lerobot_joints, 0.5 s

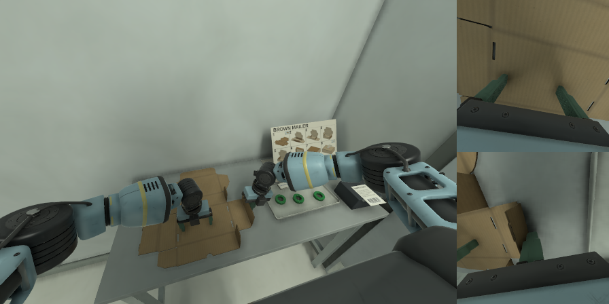R joints 96 41 -115 90 94 -50 46, 477 -209 25, 0 24 -97, 1 -97 -24, 0. L joints 88 10 -104 77 78 -70 70, 467 23 15, 0 0 -100, 0 -100 0, 100. Torso joints 489. Base. Head -15 37. Camera 132 -22 627, 77 -20 -61, -25 -97 0
{"right_j1.pos": 96.2, "right_j2.pos": 41.1, "right_j3.pos": -114.6, "right_j4.pos": 90.1, "right_j5.pos": 93.8, "right_j6.pos": -49.8, "right_j7.pos": 45.5, "right_grip.pos": 0, "left_j1.pos": 88.1, "left_j2.pos": 10.3, "left_j3.pos": -104.0, "left_j4.pos": 76.5, "left_j5.pos": 77.9, "left_j6.pos": -70.4, "left_j7.pos": 70.0, "left_grip.pos": 91, "t1.pos": 489.5, "forward.pos": 0.0, "left.pos": 0.0, "turn_left.pos": 0.0, "pan.pos": -14.6, "tilt.pos": 37.4}

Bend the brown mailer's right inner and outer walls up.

{"right_j1.pos": 98.1, "right_j2.pos": 31.7, "right_j3.pos": -119.2, "right_j4.pos": 88.1, "right_j5.pos": 84.9, "right_j6.pos": -57.0, "right_j7.pos": 58.9, "right_grip.pos": 0, "left_j1.pos": 87.1, "left_j2.pos": 9.9, "left_j3.pos": -104.4, "left_j4.pos": 75.0, "left_j5.pos": 77.7, "left_j6.pos": -69.5, "left_j7.pos": 69.3, "left_grip.pos": 90, "t1.pos": 489.8, "forward.pos": -0.1, "left.pos": -0.1, "turn_left.pos": 0.0, "pan.pos": -14.5, "tilt.pos": 37.4}
